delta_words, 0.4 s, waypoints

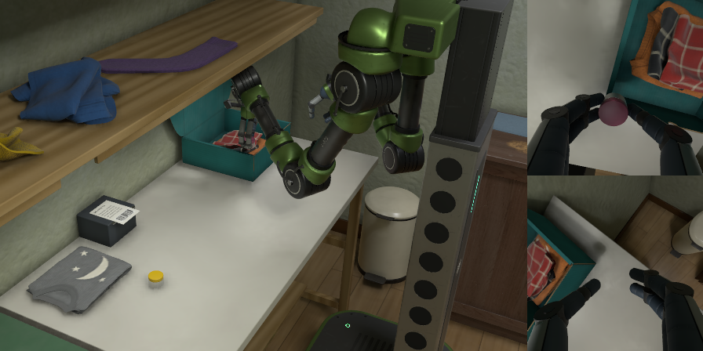R 222 912 2035, -33 91 24, 92 25 30, 40, tips 0 -29 145, 12 28 147, -12 28 147. L -21 901 1810, -4 100 1, 27 0 96, 30, tips 0 23 145, 12 -23 146, -12 -25 146. Base. Camera 1040, 1 49 87, 100 -3 0

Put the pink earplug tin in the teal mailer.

R right 0 open 1t500501500i500500500m500499500 L right 66 down 22 away 153 tipnear 1 cw 10 tipright 3 close 14t500491497i500507498m500509498 B500500500
